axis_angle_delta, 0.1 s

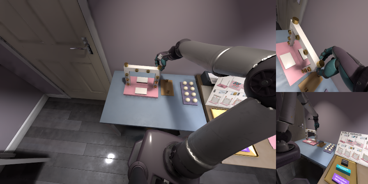R 528 225 261, 0 0 -100, 70 71 0, 34, tips 15 22 124, 24 72 125, 6 72 125, -10 41 66, -22 39 60. Base. Camera 6 180 745, 49 19 -85, 36 -93 0

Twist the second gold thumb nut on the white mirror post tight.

position: 0.0 0.0 -0.1; gripper: 2.9; thumb: 0.0 0.5 0.0; index: 0.0 -0.4 0.0; middle: 0.0 -0.5 0.0; ring: 0.0 0.0 0.0; little: 0.0 0.0 0.1
base: 0.0 0.0 0.0
